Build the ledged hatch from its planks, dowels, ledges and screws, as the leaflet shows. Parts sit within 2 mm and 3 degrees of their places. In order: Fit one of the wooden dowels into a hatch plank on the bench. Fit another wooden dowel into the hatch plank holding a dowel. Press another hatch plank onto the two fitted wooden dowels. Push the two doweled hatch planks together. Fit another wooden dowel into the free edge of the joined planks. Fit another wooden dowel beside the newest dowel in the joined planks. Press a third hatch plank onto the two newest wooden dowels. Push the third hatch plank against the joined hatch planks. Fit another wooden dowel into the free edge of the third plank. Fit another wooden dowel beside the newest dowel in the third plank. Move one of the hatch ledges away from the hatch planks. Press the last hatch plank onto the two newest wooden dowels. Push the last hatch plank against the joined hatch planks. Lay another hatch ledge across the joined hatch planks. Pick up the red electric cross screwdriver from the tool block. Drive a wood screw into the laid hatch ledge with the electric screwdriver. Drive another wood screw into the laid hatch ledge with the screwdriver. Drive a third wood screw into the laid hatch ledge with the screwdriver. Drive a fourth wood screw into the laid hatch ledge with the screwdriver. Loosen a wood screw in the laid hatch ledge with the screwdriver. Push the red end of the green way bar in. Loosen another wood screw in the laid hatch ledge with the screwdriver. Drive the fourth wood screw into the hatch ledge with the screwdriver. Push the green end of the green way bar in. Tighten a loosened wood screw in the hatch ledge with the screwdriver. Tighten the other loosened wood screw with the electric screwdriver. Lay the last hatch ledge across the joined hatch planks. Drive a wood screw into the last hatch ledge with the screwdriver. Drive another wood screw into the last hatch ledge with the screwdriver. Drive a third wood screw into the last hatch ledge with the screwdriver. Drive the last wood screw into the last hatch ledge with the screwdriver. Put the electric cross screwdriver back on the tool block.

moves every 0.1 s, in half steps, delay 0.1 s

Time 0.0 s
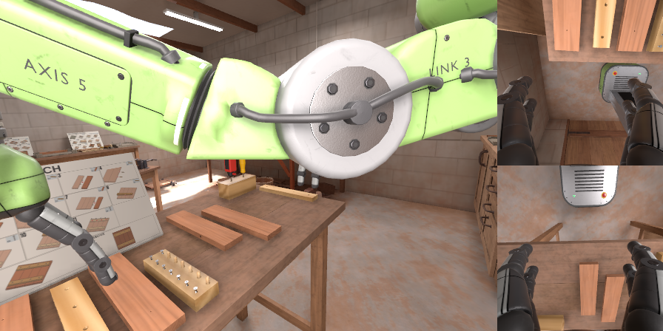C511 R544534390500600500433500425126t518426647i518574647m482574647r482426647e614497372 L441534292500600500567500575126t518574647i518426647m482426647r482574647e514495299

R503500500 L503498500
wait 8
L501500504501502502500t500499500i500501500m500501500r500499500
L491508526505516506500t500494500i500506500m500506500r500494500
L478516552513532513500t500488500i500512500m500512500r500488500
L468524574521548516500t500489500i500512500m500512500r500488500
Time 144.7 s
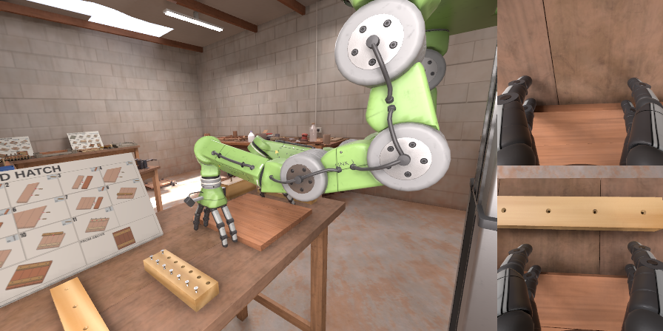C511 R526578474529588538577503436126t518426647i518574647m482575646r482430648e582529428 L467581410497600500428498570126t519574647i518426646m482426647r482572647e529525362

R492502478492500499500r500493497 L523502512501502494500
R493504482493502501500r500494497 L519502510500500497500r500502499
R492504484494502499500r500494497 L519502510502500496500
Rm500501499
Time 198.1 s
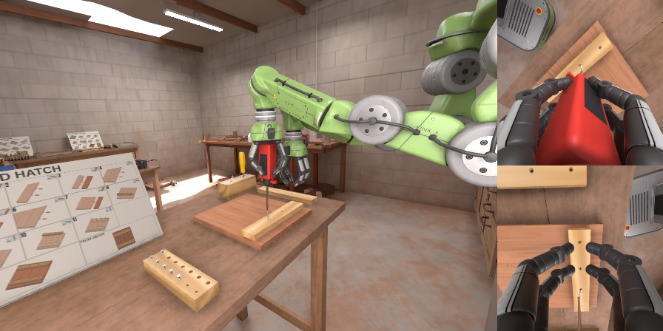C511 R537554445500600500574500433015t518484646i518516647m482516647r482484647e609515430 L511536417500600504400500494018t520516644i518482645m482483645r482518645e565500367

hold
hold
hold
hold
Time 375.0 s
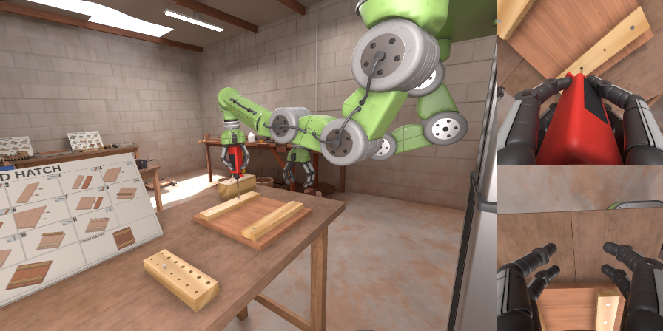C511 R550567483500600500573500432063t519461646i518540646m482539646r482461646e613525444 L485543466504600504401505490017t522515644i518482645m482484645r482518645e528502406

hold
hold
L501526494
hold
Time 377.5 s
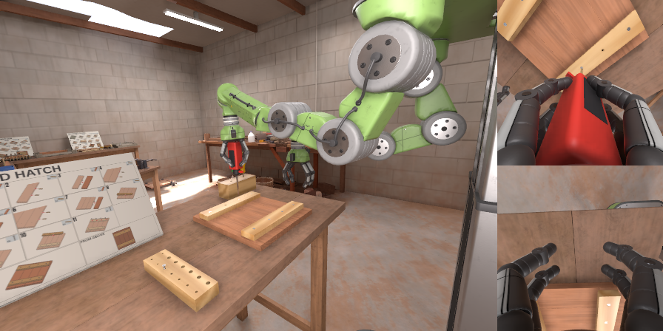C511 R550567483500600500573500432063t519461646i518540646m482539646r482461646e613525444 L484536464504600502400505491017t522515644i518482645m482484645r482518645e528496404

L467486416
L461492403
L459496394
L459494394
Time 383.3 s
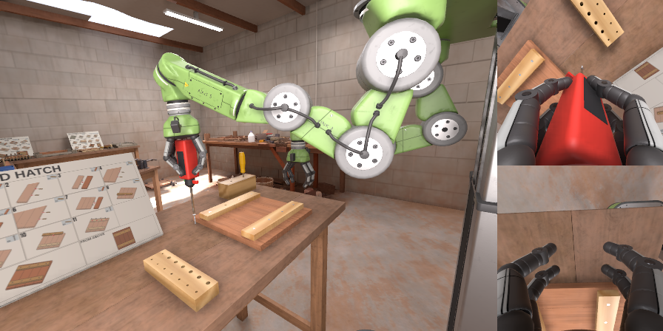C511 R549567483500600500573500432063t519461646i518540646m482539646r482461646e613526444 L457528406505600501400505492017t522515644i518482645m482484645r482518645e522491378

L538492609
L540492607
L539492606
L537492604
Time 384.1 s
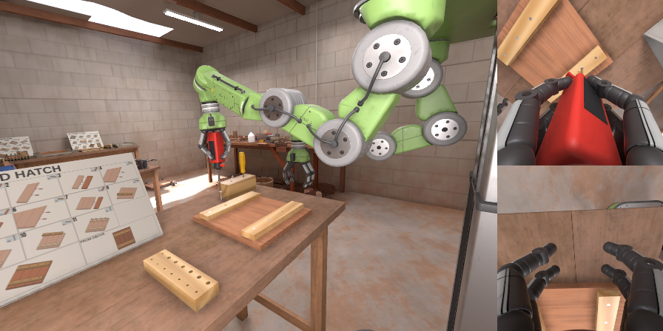C511 R549567483500600500573500432063t519461646i518540646m482539646r482461646e613526444 L471528449505600501400505492017t522515644i518482645m482484645r482518645e521491400

L508530516e504516507
L502520499
hold
hold
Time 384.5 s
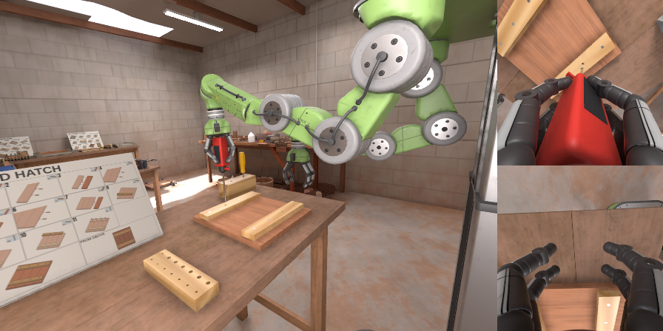C511 R549567483500600500573500432063t519461646i518540646m482539646r482461646e613526444 L472533454505600502400505492017t522515644i518482645m482484645r482518645e522493401

L503498497
hold
hold
hold
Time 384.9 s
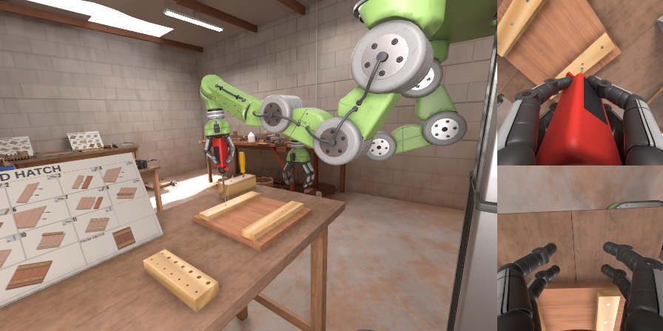C511 R549567483500600500573500432063t519461646i518540646m482539646r482461646e613526444 L472533454505600502400505492017t522515644i518482645m482484645r482518645e522494401

hold
L500496497
hold
L502496496
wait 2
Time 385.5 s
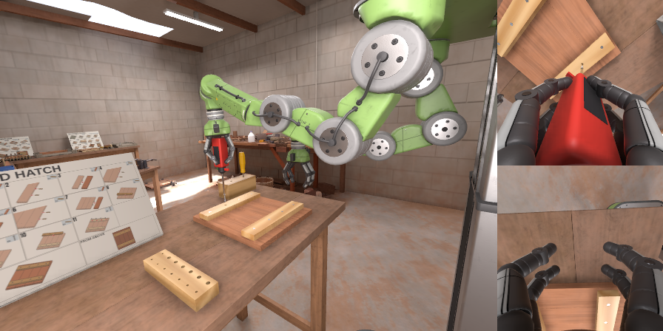C511 R549567483500600500573500432063t519461646i518540646m482539646r482461646e613526444 L472533453505600502400505492017t522515644i518482645m482484645r482518645e522494401

hold
L502502496
L503510495
L503514495
L503514497
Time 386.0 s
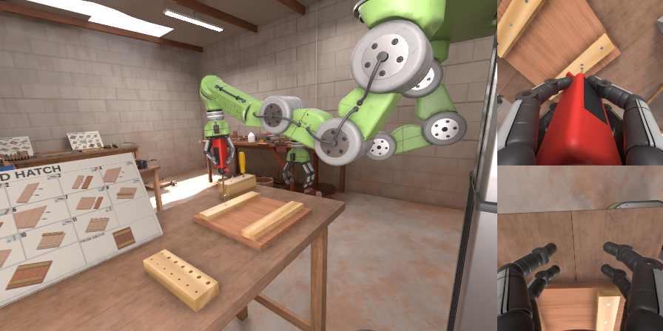C511 R549567483500600500573500432063t519461646i518540646m482539646r482461646e613526444 L472534453505600502400505492017t522515644i518482645m482484645r482518645e522496400

L502514499
L503518497
L502520496e502510499
L503522495e500508497
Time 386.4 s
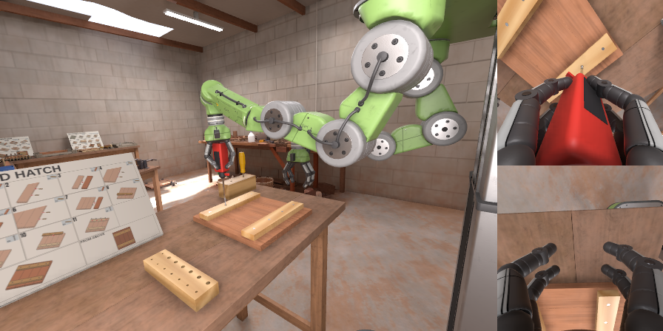C511 R549567483500600500573500432063t519461646i518540646m482539646r482461646e613525444 L472539453505600502400505492017t522515644i518482645m482484645r482518645e523499400

L502512496
L503504497
hold
hold
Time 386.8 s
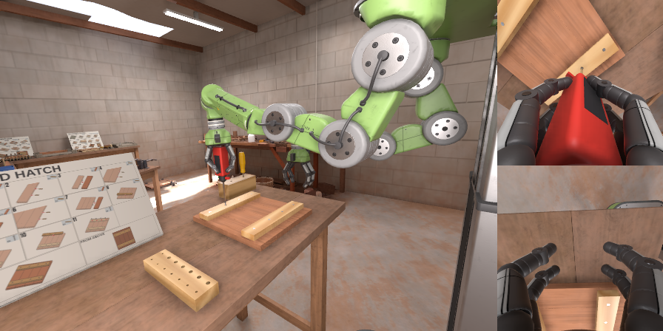C511 R550567483500600500573500432063t519461646i518540646m482539646r482461646e613525444 L472541452505600502400505492017t522515644i518482645m482484645r482518645e523499399

L502512496
L502520493
L501522492
L501522494
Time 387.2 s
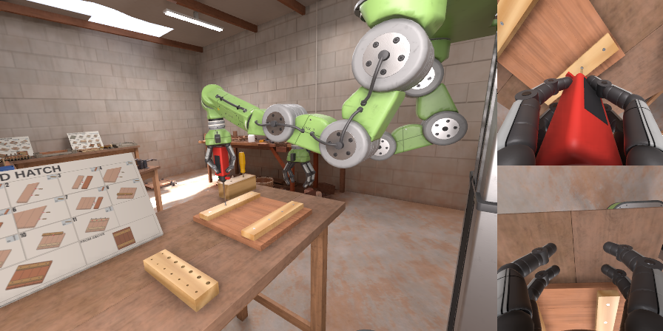C511 R550567483500600500573500432063t519461646i518540646m482539646r482461646e613525444 L472541452504600503400504492017t522515644i518482645m482484645r482518645e523500399

hold
L500524497
hold
hold
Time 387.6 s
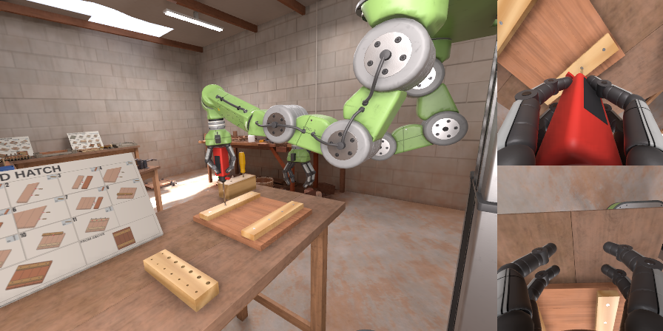C511 R550567483500600500573500432063t519461646i518540646m482539646r482461646e613525444 L472541452504600504400504492017t522515644i518482645m482484645r482518645e523500399

L502524496
L502524496
hold
L501524494
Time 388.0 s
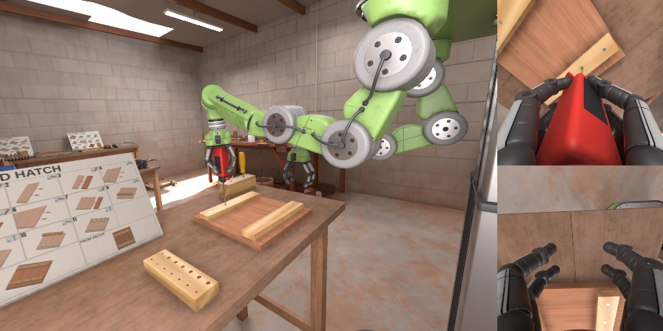C511 R550567483500600500573500432063t519461646i518540646m482539646r482461646e613525444 L472541452504600504400504492017t522515644i518482645m482484645r482518645e523501399

L501524494
hold
L502524496
L502524496
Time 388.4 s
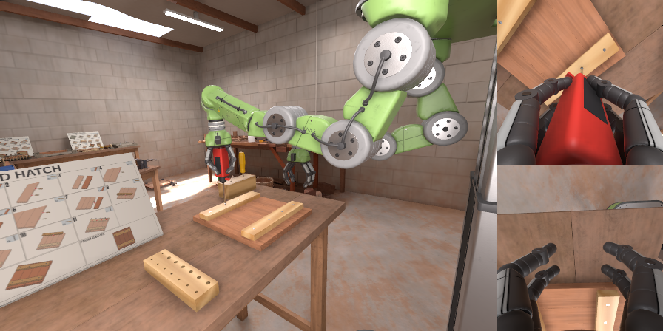C511 R550567483500600500573500432063t519461646i518540646m482539646r482461646e613525444 L472542452504600504400504491017t522515644i518482645m482484645r482518645e523501399

hold
L502524496
L502524496
hold
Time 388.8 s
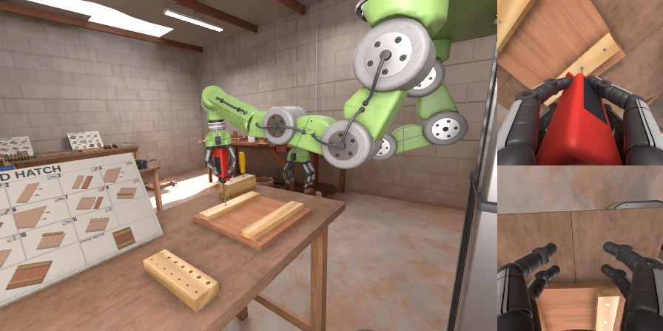C511 R550567483500600500573500432063t519461646i518540646m482539646r482461646e613525444 L472542452504600504400504491017t522515644i518482645m482484645r482518645e523501399

L501524494
L501524494
L503524495
L503524495
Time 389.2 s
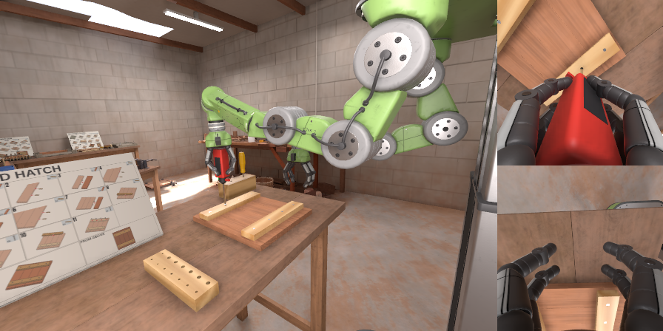C511 R550567483500600500573500432063t519461646i518540646m482539646r482461646e613525444 L472543452504600504400504491017t522515644i518482645m482484645r482518645e523502399

L502524496
L502524496
L502524496
L502526496
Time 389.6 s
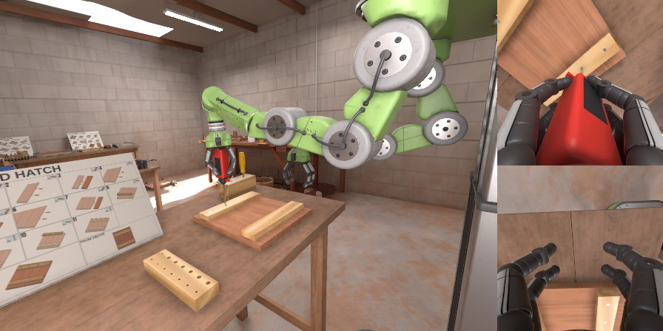C511 R550567483500600500573500432063t519461646i518540646m482539646r482461646e613525444 L472543452504600504400504491017t522515644i518482645m482484645r482518645e523502399

hold
hold
hold
L502526496
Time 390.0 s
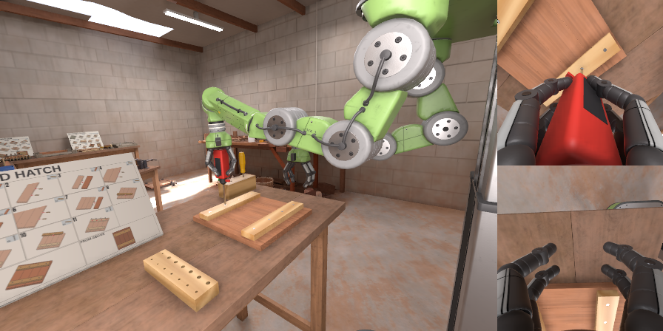C511 R550567483500600500573500432063t519461646i518540646m482539646r482461646e613525444 L472543452504600504400504491017t522515644i518482645m482484645r482518645e523502399

hold
hold
hold
hold
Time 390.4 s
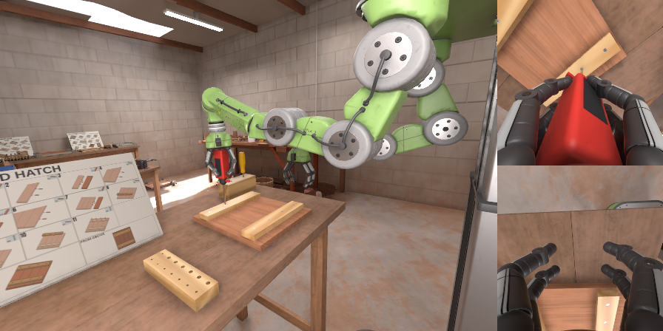C511 R550567483500600500573500432063t519461646i518540646m482539646r482461646e613525444 L472544452504600503400504491017t522515644i518482645m482484645r482518645e523502399

hold
hold
hold
hold
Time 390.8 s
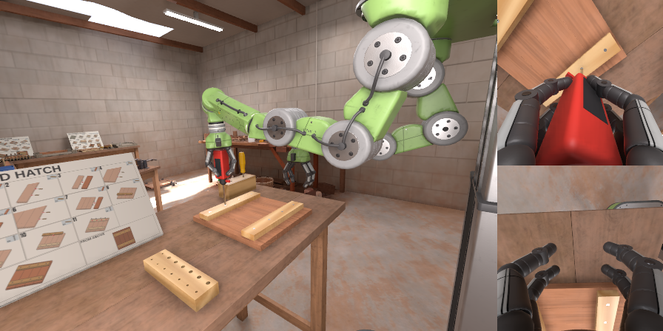C511 R550567483500600500573500432063t519461646i518540646m482539646r482461646e613525444 L472544452504600503401504491017t522515644i518482645m482485645r482518645e523502399

L502514496
L502502499
L501490502
L501474502
L497458497500500500500
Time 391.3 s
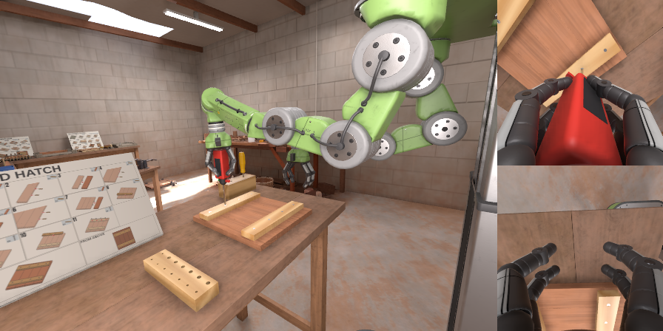C511 R549567483500600500573500432063t519461646i518540646m482539646r482461646e613525444 L472543453505600502401505491017t522515644i518482645m482484645r482518645e523500400

L491446489500496500500
L469452472498488501500
L444462458500482500500
L423476445500474500500
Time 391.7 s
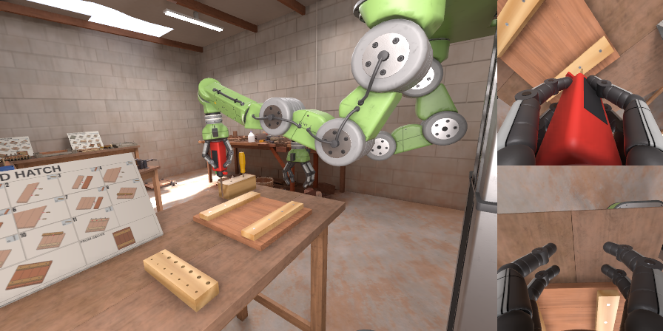C511 R550567483500600500573500432063t519461646i518540646m482539646r482461646e613525444 L467534449504600502401504486017t522515644i518482645m482484645r482518645e519493398

L412482438500470500500
L409484435501468502500
L411482436501468502500
L418482438500468503500
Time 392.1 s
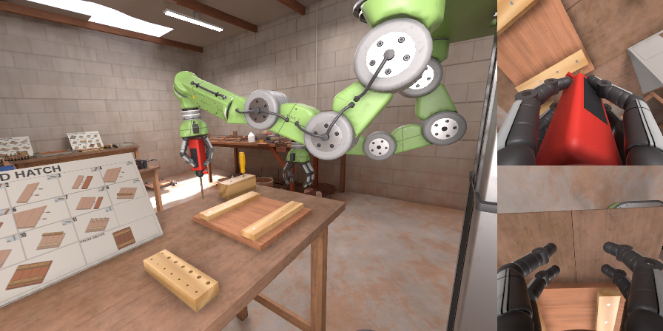C511 R549567483500600500573500432063t519461646i518540646m482539646r482461646e613525444 L452531438505600503405506468017t522515644i518482645m482484645r482518645e511491395

L424484443500472503500
L443488456501478504500
L463490471501486504500
L484494487
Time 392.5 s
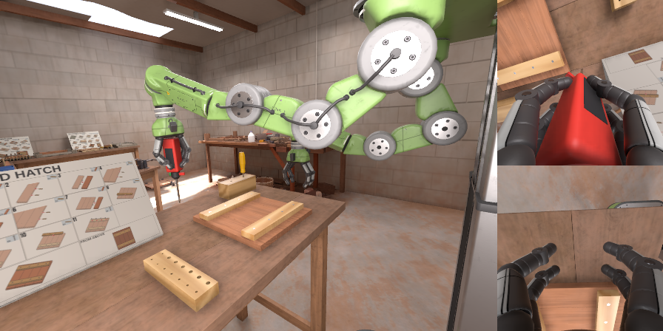C511 R549567483500600500573500432063t519461646i518540646m482539646r482461646e613525444 L436529427504600504413505450017t522515644i518482645m482484645r482518645e500487391

L496494495501498502500
hold
hold
hold
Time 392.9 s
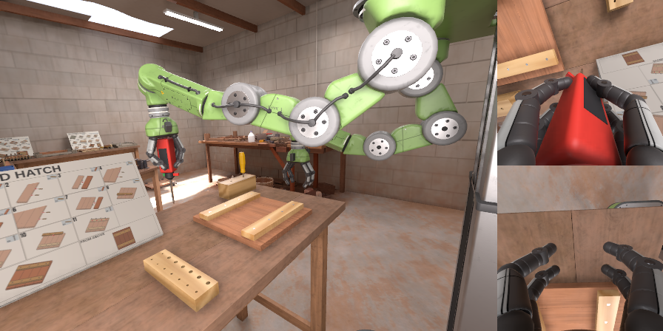C511 R549567483500600500573500432063t519461646i518540646m482539646r482461646e613525444 L433529425503600505415505448017t522515644i518482645m482484645r482518645e499487390

hold
L506496501
L507496502
hold
hold
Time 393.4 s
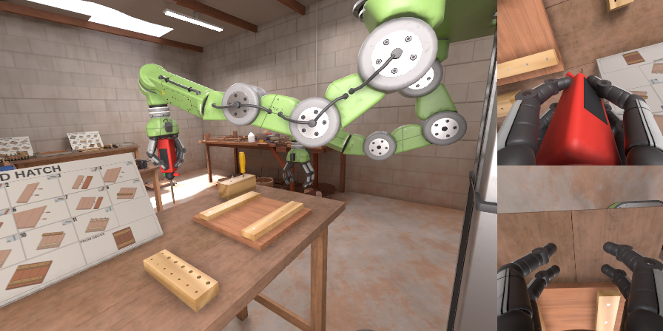C511 R549567483500600500573500432063t519461646i518540646m482539646r482461646e613525444 L433529426503600505415505448017t522515644i518482645m482484645r482518645e499487390

hold
B500500499
B500500492
B500500479
B500500463
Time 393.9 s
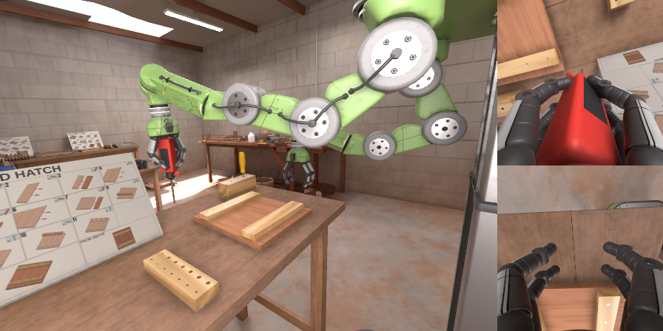C511 R550567483500600500573500432063t519461646i518540646m482539646r482461646e613525444 L433529427503600505415505448017t522515644i518482645m482484645r482518645e499487391

B500500448
B500499437
B500499429
B500500425
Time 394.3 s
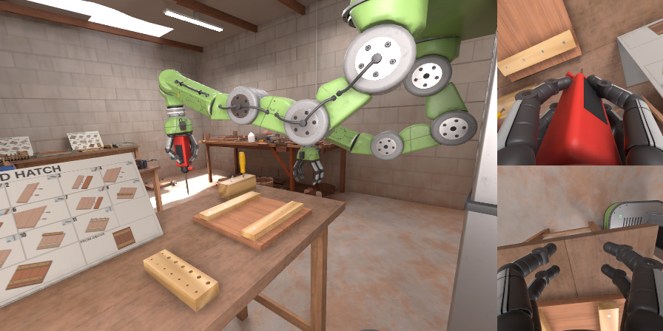C511 R567567492500600500561500421063t519461646i518540646m482539646r482461646e625525443 L443529455503600504407505463017t522515644i518482645m482484645r482518645e503487413

B499500424
B499500428
B500499434
B500500444
